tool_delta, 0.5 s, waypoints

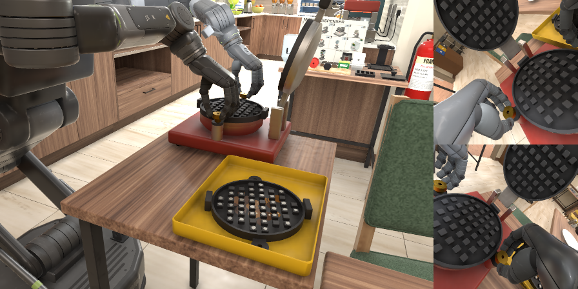R 15 250 733, 0 100 1, 100 0 -10, 22, tips 13 28 125, 21 66 126, 4 63 125, -12 59 122, -28 61 110. L 94 252 927, 0 100 0, -87 -1 50, 18, tips 12 -30 124, 21 -64 126, 4 -62 124, -13 -59 122, -28 -61 109. Base. Camera 1116, 2 42 91, 100 -5 0

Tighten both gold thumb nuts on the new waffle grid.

R501499501501500500511t502495500i500505500m500506500r500512500l500512500 L500499500501499518482t504480494i499516495m500504498r500503500l500503500 B500500500
